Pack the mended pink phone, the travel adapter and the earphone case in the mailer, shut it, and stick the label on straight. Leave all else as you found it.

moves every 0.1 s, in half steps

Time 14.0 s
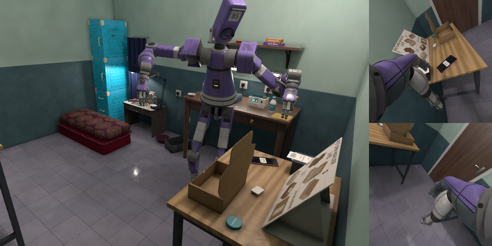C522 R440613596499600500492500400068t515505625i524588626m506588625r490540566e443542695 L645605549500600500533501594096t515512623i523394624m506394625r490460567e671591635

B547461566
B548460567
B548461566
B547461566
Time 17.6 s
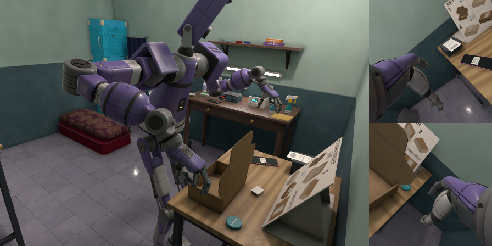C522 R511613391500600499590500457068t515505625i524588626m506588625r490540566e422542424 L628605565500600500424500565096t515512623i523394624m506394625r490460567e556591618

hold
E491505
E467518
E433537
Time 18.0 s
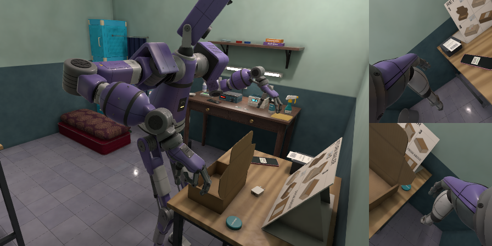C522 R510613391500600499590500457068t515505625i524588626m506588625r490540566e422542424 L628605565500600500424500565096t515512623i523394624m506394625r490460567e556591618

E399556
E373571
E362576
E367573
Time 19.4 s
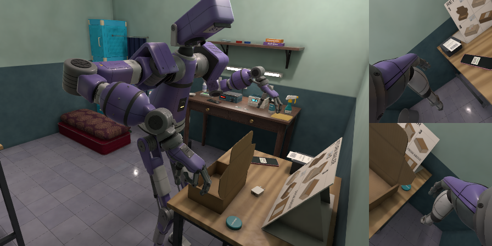C522 R511613391500600499590500457068t515505625i524588626m506588625r490540566e422542424 L628605565500600500424500565096t515512623i523395624m506394625r490460567e556591618

L490528463500520500500t500497501i501502501m500503500
L484540445500528500500t500496501i500504501m500502500r500500499
L481546435500534500500i500503501m500503500
L479552428498538499500
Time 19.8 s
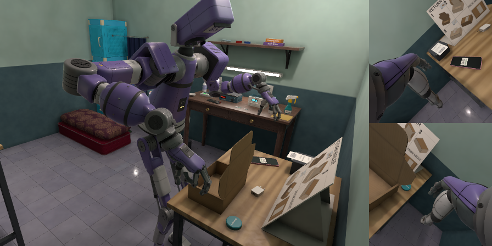C522 R511613391500600499590500457068t515505625i524588626m506588625r490540566e422542424 L625613555500600500437500577096t515508624i524398625m506396625r490460566e557592617

L479552428498538499500t500498500i500502500m500503500
L478556427497538500500t500496501m500501500
L478558427499538502500t500490502i500504501m500504501r500499499
L479556428500536500500t500499500i500501500m500501500r500500501
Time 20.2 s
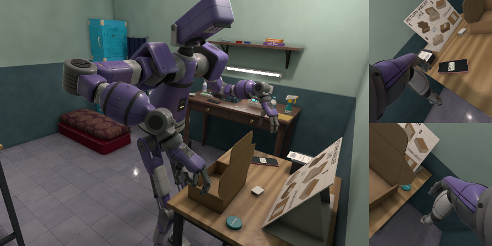C522 R511613391500600499590500457068t515505625i524588626m506588625r490540566e422542424 L620625538500600500463500593086t515502625i524401626m506400626r490460565e562593614

L479554428498538499500t500493501i500503501m500504500r500500499
L479554428497538500500t500503499i500500499m500501499r500500501e531520460
L478550427497538500500t500497500i500501500m500502500e530526452
L479546425498538499500t500486501i500507501m500508500r500500498
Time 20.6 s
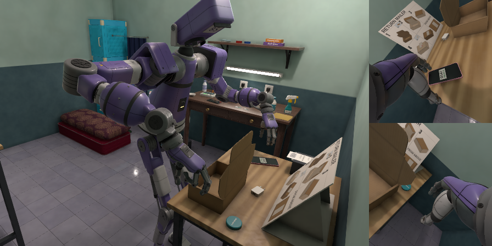C522 R511613391500600499590500457068t515505625i524588626m506588625r490540566e422542424 L615636523500600499489500599083t515500625i524403626m506402625r490460566e569596606

L479546428498536499500t500501500i500499500m500502500r499500500
L481554435500534500500t500494500i500504500m500505500r500500499
L483562442499530502500t500509498i500497499m501497500r500500502
L488554461497520500500r500500501
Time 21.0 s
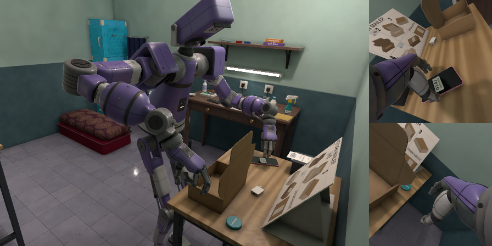C522 R511613391500600499590500457068t515505625i524588626m506588625r490540566e422542424 L612647511499600499512501599077t515498625i524405626m506406625r490460566e574601595

L493540481498510499500
L498524496
L500512500
L500504500
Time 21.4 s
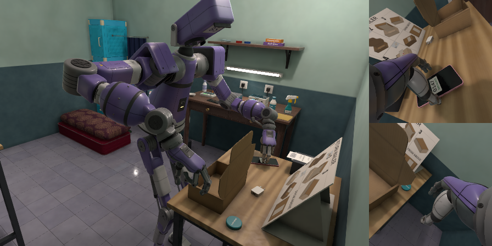C522 R511613391500600499590500457068t515505625i524588626m506588625r490540566e422542424 L611652509500600499515501599083t515502624i524404626m507404625r490460566e574603592

hold
hold
L500512500
L500524500
L500528500
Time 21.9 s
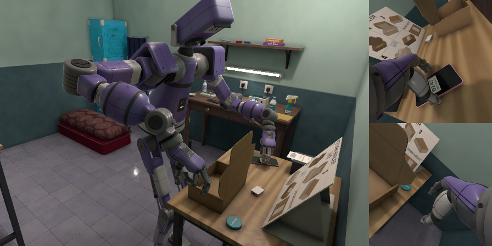C522 R511613391500600499590500457068t515505625i524588626m506588625r490540566e422542424 L611654509500600499514501599083t515502624i524404626m507404625r490460566e573604591

L501524498
L500514500
hold
hold
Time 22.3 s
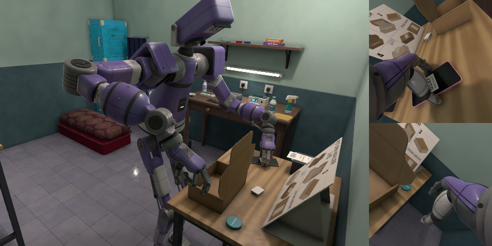C522 R511613391500600499590500457068t515505625i524588626m506588625r490540566e422542424 L611657509500600499514501599083t515502624i524404626m507404625r490460566e573605590

hold
L500502500
L500506500
L500508500
L500510500m499499500
Lt500493500i500504499m499506500
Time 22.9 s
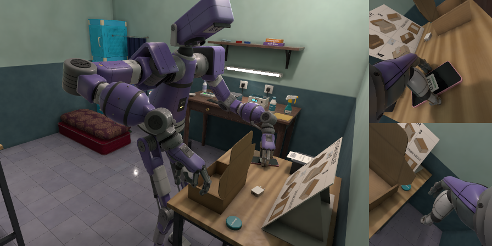C522 R510613391500600499590500457068t515505625i524588626m506588625r490540566e422542424 L612658509500600499514501599084t515503624i524404626m507405625r490460566e573605590

Lt500488500i500510499m499511500
Lt500492501i500511500m500506501
Lt500492501i500506501m500505501
L499508502t500492500i500502500m500505500
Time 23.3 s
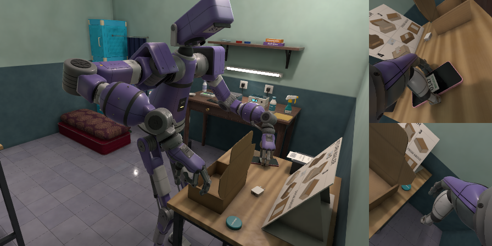C522 R510613391500600499590500457068t515505625i524588626m506588625r490540566e422542424 L612658509500600499514501599072t515499624i524414625m506411625r490460566e573605590

Lt500493500m500505500
Lt500495501i500502500m500502500
Lt500488501i500506500m500503500r500500498
Lt501481500i499509500m500506500r500500497
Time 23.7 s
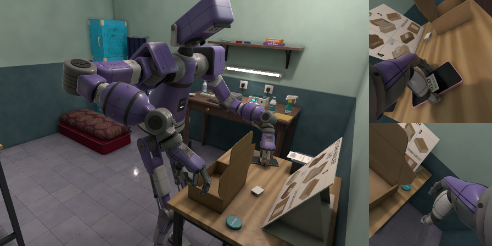C522 R510613391500600499590500457068t515505625i524588626m506588625r490540566e422542424 L612658509500600499514501599069t515498624i524414625m506413625r490460565e573605590

L499504502t501480500m500507500
L499496502499500502500t501479500i499510500m500507500r500500497
L497486500t501480499i499511499m500508499r500500497
L498474499
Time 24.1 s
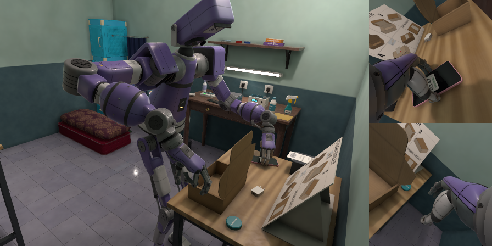C522 R511613391500600499590500457068t515505625i524588626m506588625r490540566e422542424 L611656509500600499514501599067t515496625i523414625m506413625r490460561e573605591

L491458492500496500500r500499497
L474442484499490502500
L452442470500482503500
L432458459500474503500r500499497
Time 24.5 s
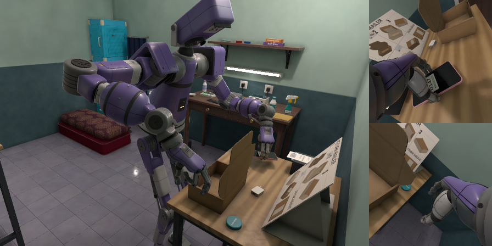C522 R511613391500600499590500457068t515505625i524588626m506588625r490540566e422542424 L607647506499600499508501600067t515496624i523414625m506414625r490459559e573604592

L416472451500468503500e458534485
L412476450500466503500e448544475
L413476451500466503500e446544465
L412472450500466503500e445544454
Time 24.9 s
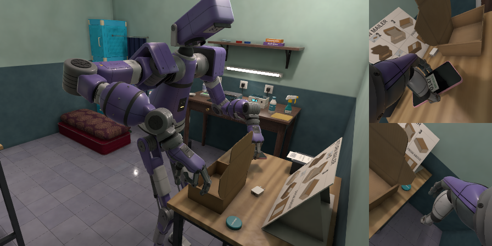C522 R511613391500600499590500457068t515505625i524588626m506588625r490540566e422542424 L587641495498600499481501598067t515496624i523414625m506414625r490458556e563612588

L416470448499468502500e444542443
L417474443500466503500
L421480439502466501500
L425486434500466500500
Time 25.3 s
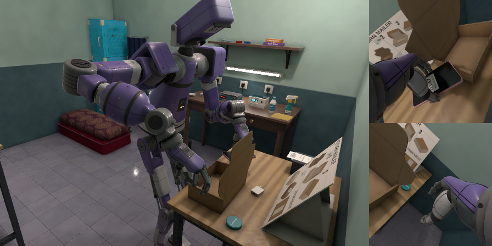C522 R511613391500600499590500457068t515505625i524588626m506588625r490540566e422542424 L570636483497600498458500591067t515496624i523414625m506414625r490458556e551620574

L426490430501466498500e460518417
L428494424501466498500e491508417
L433494421503466497500e508500410
L435496419501466498500e483498399
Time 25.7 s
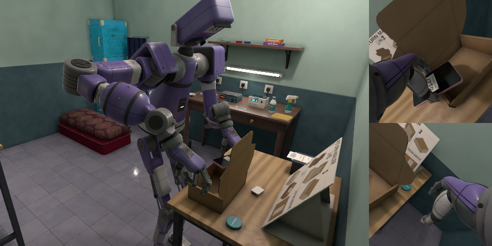C522 R511613391500600499590500457068t515505625i524588626m506588625r490540566e422542424 L556635468499600499437500578067t515496624i523414625m506414625r490458556e546622556

L439492417500466497500e460494399
L439492417501466498500e469484396
L447492429501472498500e495476407
L464494449501480498500e508478431
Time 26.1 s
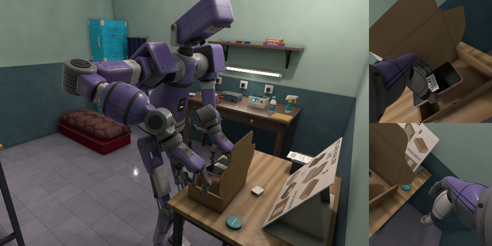C522 R510613391500600499590500457068t515505625i524588626m506588625r490540566e422542424 L545634452500600499422501562067t515496624i523414625m506414625r490458556e541619536

L479498469500486500500e506484458
L490498487e503492481
hold
hold
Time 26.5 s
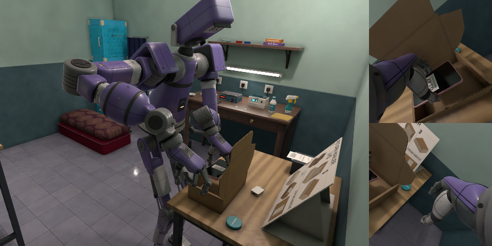C522 R511613391500600499590500457068t515505625i524588626m506588625r490540566e422542424 L543633449500600499419501559067t515496624i523414625m506414625r490458556e542617530

hold
L499514492e513496497
L497532485e526494493
L497550485501502498500t502481499i500511500m499508499r500499500e537492497
L499560492e540492502
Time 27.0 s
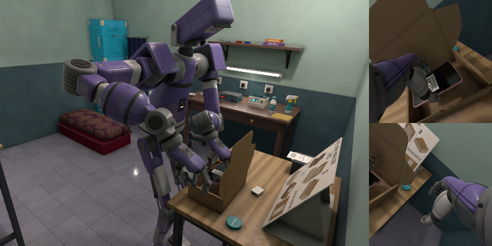C522 R511614391500600499590500457068t515505625i524588626m506588625r490540566e422542424 L542639447501600500419501559067t515496624i524414625m506414625r490458556e546616529

L501562496e541490503
L500562500e539492504
L500550500e523496504
L502540501e508500506
